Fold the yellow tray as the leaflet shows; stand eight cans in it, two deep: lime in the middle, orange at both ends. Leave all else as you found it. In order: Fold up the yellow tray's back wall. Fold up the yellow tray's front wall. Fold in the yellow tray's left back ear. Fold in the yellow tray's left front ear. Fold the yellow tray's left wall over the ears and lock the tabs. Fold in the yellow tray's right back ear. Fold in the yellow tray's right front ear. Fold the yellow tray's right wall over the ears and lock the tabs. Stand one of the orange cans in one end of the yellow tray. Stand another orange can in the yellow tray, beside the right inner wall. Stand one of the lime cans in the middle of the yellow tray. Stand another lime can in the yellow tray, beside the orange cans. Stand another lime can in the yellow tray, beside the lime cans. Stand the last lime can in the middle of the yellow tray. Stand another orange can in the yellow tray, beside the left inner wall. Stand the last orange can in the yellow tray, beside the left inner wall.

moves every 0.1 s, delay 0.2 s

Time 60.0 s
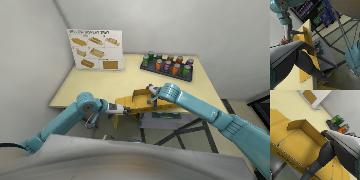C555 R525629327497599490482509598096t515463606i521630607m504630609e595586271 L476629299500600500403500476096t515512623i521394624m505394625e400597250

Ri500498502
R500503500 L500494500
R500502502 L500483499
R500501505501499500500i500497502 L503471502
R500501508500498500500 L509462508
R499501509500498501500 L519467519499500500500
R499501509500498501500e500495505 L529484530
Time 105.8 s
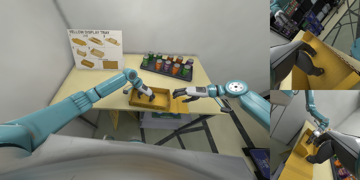C555 R564612318466593510410464526050t515515625i521580625m504580625e624571243 L517635331501600501404501527059t515492624i521418625m504418625e437586297

R500501500
hold
R500501501
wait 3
R507504494500502502500t500495500i500505500m500505500 L497511498499501500500
R515508486501503504500t500489500i500511500m500511500 L497511498499503500500
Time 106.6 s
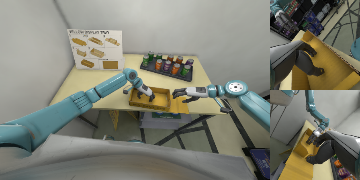C555 R564613318466593510410464526052t515514624i521580625m504580625e624571243 L517635331501600500404501527059t515492624i521418625m504418625e437586297

R524513478503505506500t500484500i500516500m500516500 L497511497499504499500
R530517472503506508500t500483500i500516500m500517500 L497511496499505499500
R534519469503507508500m500511500e506488463 L496511496498505500500
R534519469503507508500i500505500e502491466 L497511497498505500500
R533520470503507508500 L497511498499504500500
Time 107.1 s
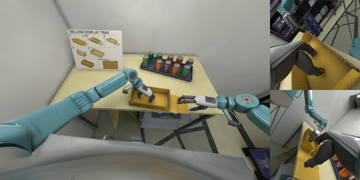C555 R575618308457589517417454531088t515496625i521599626m504598625e627568231 L516635330501600501405501532059t516492624i521418625m504418625e438586298

R532522471504507509500
R530527476504506509500e480527478
R526533481504505509500e477534490 L497511498
R520538488504504509500e477535505
R515540494504504509500e479533518
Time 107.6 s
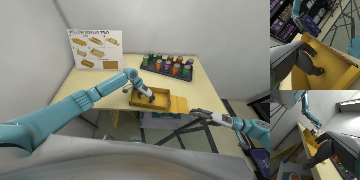C555 R591630294447580529430439537094t515493624i521601626m504601625e623571215 L516635330501600501407501536059t516491624i521418625m503418625e439585298

R508538498504502507500
R502534500502501504500
R499528502501500502500
R498522503500500501500
R498513503
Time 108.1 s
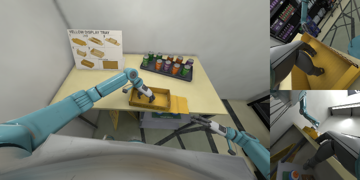C555 R596648291439570537440428536094t515493624i521601626m504601625e612587223 L516635329501600500407501536059t516491624i521418625m503418625e439585298

hold
hold
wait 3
R501500501
hold
hold
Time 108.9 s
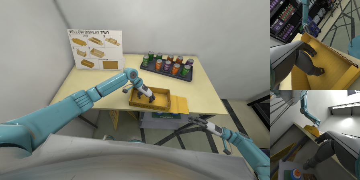C555 R596652292438570537440428536094t515493624i521601626m504601625e609590229 L516635330501600500407501536059t516491624i521418625m503418625e439585298

hold
L500502497
L505495496
L518494492499501499500
L531495487t500500501i500499501
L538499483
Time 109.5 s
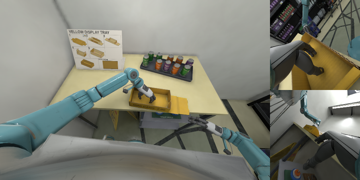C555 R596652292438570537440428536094t515493624i521601626m504601625e609590228 L518634328501600500407501536057t515489624i521418625m504417626e439585298

L532500486t500501500
L517501493
hold
hold
R500500500 L506500495
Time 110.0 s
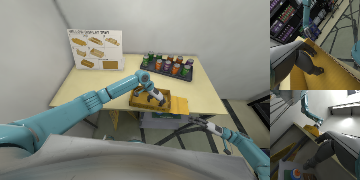C555 R596652292438570537440428536094t515493624i521601626m504601625e609590229 L532633322501600499407502537058t515490624i521416626m504417626e450585297

L513500490
L514500487
L510500487
L504500488
L500501489
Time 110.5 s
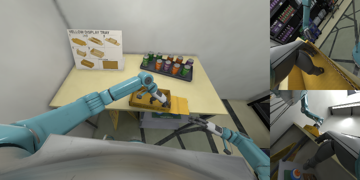C555 R596652292438570537440428536094t515493624i521601626m504601625e609590229 L536633318501600499407502537059t515490624i521417626m504417626e452586296

L499501489
L498500491
L495499501
L490499512
L483499519500498500500
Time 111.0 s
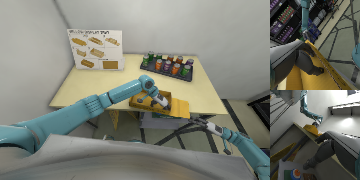C555 R596652292438570537440428536094t515493624i521601626m504601625e609590229 L536633313502600499407502537059t515490624i521417626m504417626e451588294

L476499521500496500500
L471499522500494500500
L468500522500493500500
L470501520500493500500
L475502517500494500500
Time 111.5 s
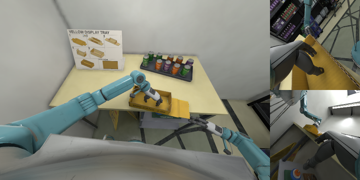C555 R596652292438570537440428536094t515493624i521601626m504601625e609590229 L525633323502600500405502531059t515490624i521417626m504417626e443587296

L485505510
L493509504
L499511500
L500511500
L499512500
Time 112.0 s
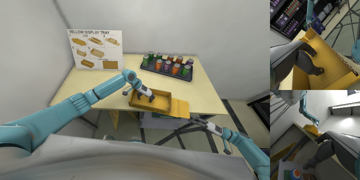C555 R596652292438570537440428536094t515493624i521601626m504601625e609590229 L516635329502600500403502524059t516490624i521417626m504417626e436588296

L498511500499499500500t499498501
Lt499497501m500499500
Lt499497501
Li500500499
R498503503501498501500 Lt498497500
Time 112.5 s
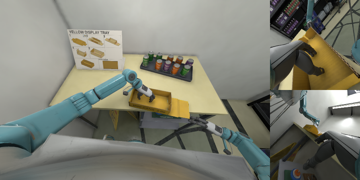C555 R596652292438570537440428536094t515493624i521601626m504601625e609590229 L516635329501600500403501523060t516491624i521416626m504417625e436587296

R495507506502496503500
R490508508502495504500 Lt498497500
R487505508501495503500
R487500506501496502500 Lt498496500
R488495505
